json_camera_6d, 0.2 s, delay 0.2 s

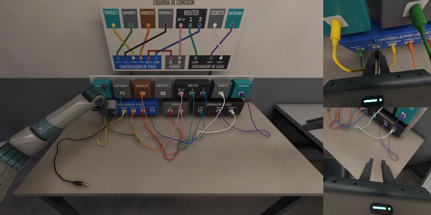R 551 65 499, -33 39 86, 82 -33 47, 30. L -301 36 836, 0 32 95, 100 0 0, 13. Base. Head 0 36. Camera 590, 0 -81 -59
{"right": {"position": [0.551, 0.065, 0.499], "rotation": [-0.465, -0.861, 0.206, 0.820, -0.332, 0.467], "gripper": 0.030}, "left": {"position": [-0.301, 0.036, 0.836], "rotation": [-0.001, -0.946, 0.324, 1.000, 0.000, 0.004], "gripper": 0.013}, "base": [0.000, 0.000, 0.000], "head": [-0.002, 0.628]}

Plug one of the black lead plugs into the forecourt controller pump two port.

{"right": {"position": [0.551, 0.065, 0.499], "rotation": [-0.465, -0.861, 0.206, 0.820, -0.331, 0.467], "gripper": 0.030}, "left": {"position": [-0.302, 0.028, 0.847], "rotation": [-0.002, -0.948, 0.319, 1.000, 0.000, 0.004], "gripper": 0.000}, "base": [0.000, 0.000, 0.000], "head": [-0.003, 0.628]}
